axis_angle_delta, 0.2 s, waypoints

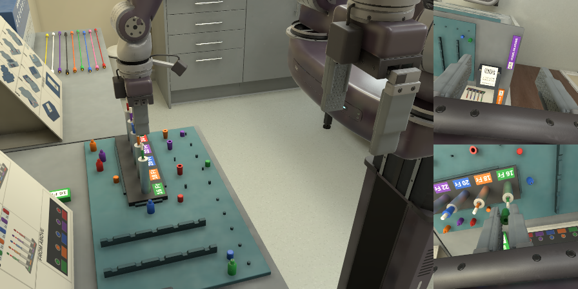R 471 -150 195, -1 -1 -100, 1 100 -1, 14. L 269 276 406, 0 1 -100, 0 100 1, 94. Base. Camera 556 636 644, -26 -80 -54, -95 30 1

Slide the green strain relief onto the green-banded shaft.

right position: 0.4 0.3 0.0; rotation: 0.20 -0.68 0.70 0.4; gripper: 0.0
left position: 0.1 0.0 0.0
base: 0.0 0.0 0.0
